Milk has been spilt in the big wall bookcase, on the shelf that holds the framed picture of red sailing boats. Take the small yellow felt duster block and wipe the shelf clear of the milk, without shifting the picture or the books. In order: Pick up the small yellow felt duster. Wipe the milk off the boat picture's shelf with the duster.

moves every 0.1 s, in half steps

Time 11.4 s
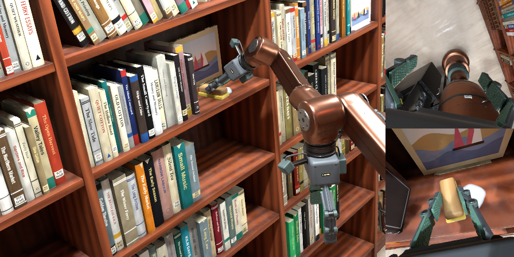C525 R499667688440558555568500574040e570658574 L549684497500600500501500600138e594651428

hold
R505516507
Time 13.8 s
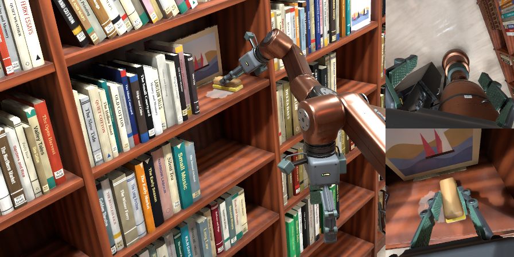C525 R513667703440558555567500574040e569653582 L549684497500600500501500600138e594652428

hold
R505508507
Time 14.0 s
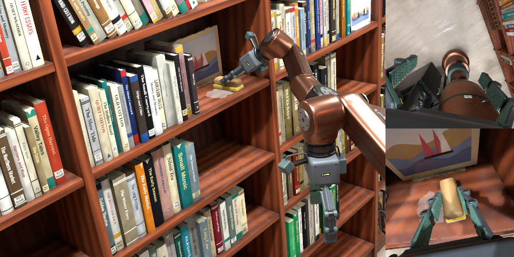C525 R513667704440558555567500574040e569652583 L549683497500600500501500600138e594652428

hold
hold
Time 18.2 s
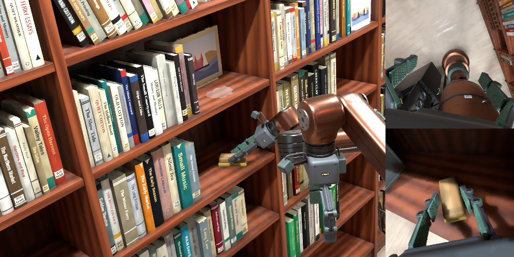C525 R510746703421559520524500597057e553691603 L549684497500600500501500600138e594651428

hold
hold
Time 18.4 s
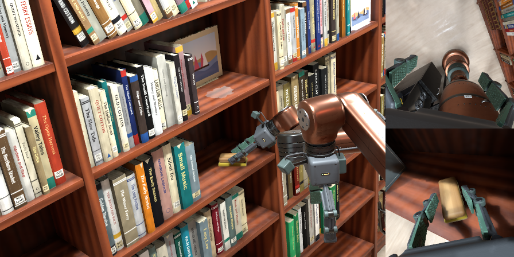C525 R510746703421559520524499597060e553691603 L549683497500600500501500600138e594651428

R510488498498500500509
R527470491
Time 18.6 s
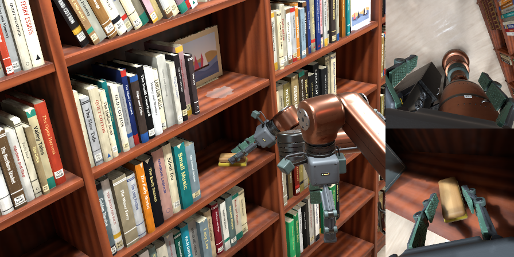C525 R511745703422559520524500597063e553691603 L549684497500600500501500600138e594651428

R547448477497502496517
R560430459496506491500
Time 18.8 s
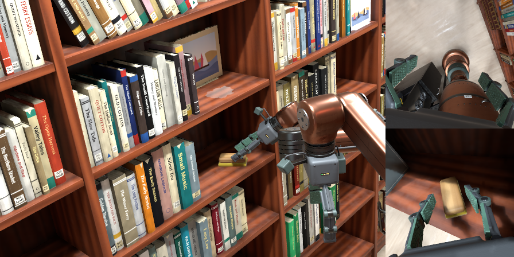C525 R515741701422559520525500597077e553689602 L549683497500600500501500600138e594651428

R562422436495512481500
R558418414491516473500e541414391
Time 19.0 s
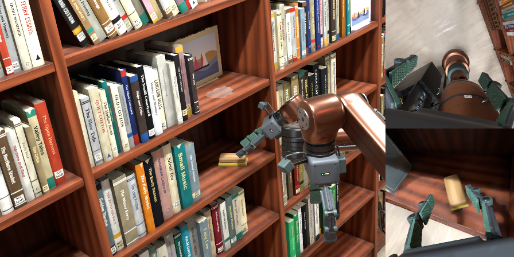C525 R520735696426564522528500596078e554684597 L549683497500600500501500600138e594651428

R551418401488520468500
R550420394488522466500
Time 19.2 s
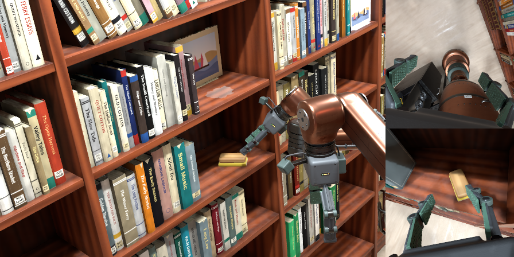C525 R523728688433571523533501594078e558676587 L549684497500600500501500600138e594651428

R546426402488522468500
R538440418491518471500
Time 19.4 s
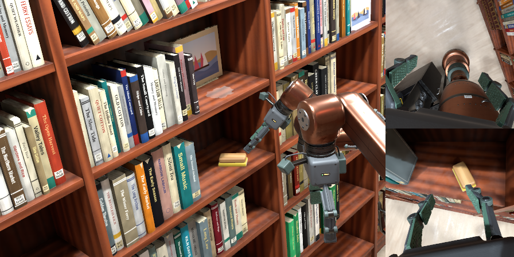C525 R527722680441577525539501592078e564671576 L549683497500600500501500600138e594651428

R529458444492514479500
R515476469
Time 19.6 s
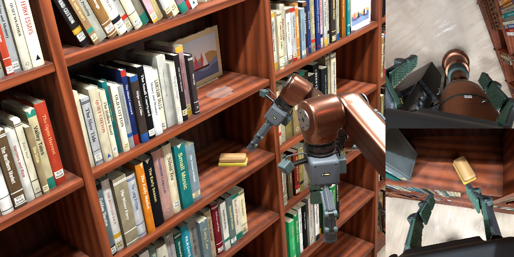C525 R529719675446580525543500590078e568668570 L549683497500600500501500600138e594651428

hold
hold
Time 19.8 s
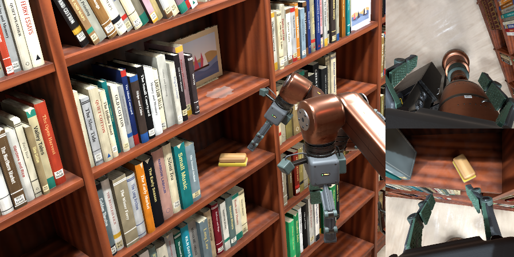C525 R530718674448581525544500590078e570667568 L549683497500600500501500600138e594651428

hold
hold
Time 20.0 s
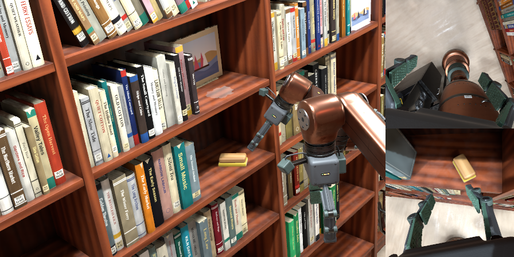C525 R530718674448581525544500590078e570666568 L549683497500600500501500600138e594651428

hold
hold
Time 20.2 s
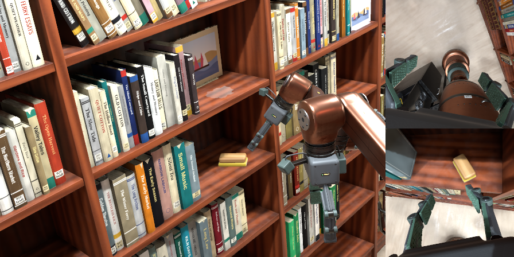C525 R530718674448581525544500590078e570666568 L549683497500600500501500600138e594651428

hold
hold
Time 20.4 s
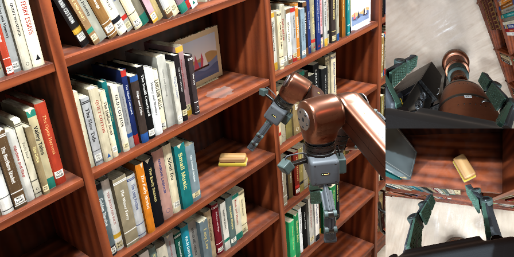C525 R530718674448581525543500590078e570666568 L549683497500600500501500600138e594651428

hold
hold
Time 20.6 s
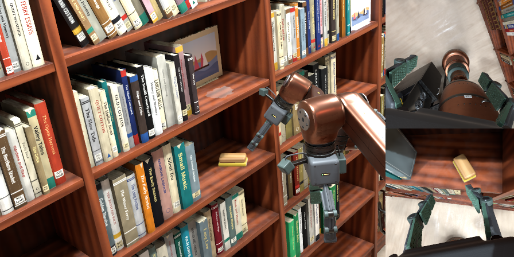C525 R530718674448581525543500590078e570666568 L549683497500600500501500600138e594651428

hold
hold
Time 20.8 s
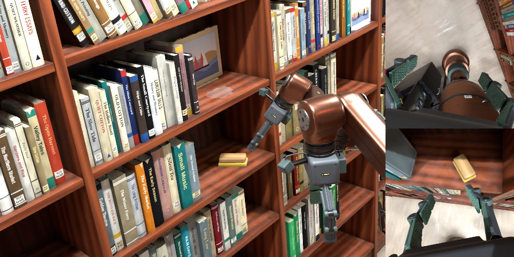C525 R530718674448581525543500590078e570666568 L549683497500600500501500600138e594651428

hold
hold
